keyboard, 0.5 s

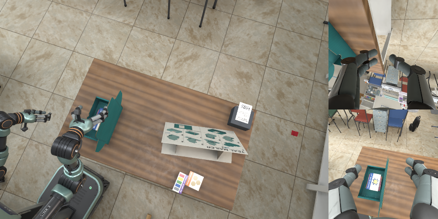R -318 918 231, 14 64 76, 99 -8 -12, 101, tips 0 -59 146, 12 58 147, -12 59 147. L -695 1226 280, 39 86 32, -86 21 46, 25, tips 0 22 145, 12 -21 146, -12 -20 146. Base. Camera 1327, 0 97 24, 100 1 0

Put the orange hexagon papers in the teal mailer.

R> d31 f11 s43 i1 e12 l2
